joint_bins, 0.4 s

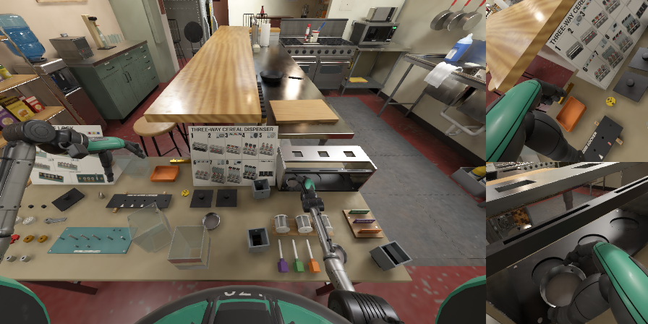R joints 8 -1 7 68 -18 -17 74, 576 -258 831, 60 38 -70, 59 -81 6, 66, tips 16 6 125, 24 87 126, 7 86 125, -10 42 56, -22 42 51. L joints 9 42 15 106 59 -86 -23, 455 386 1091, 1 1 -100, -90 43 0, 96, tips 15 12 123, 21 -106 124, 4 -106 125, -13 -107 122, -28 -104 102. Torso joints 422. Base. Head 0 45. Camera 84 0 1484, 70 0 -71, 0 -100 0

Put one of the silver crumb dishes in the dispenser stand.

164 124 141 80 111 142 131 135 128 128 128 128 128 128 128 128 128 128 128 128 128 128 128 128 128 128 128 128 128 128 255 128 128 128 128 128 128 128 128 128 128 128 128 128 128 128 128 128 128 128 128 128
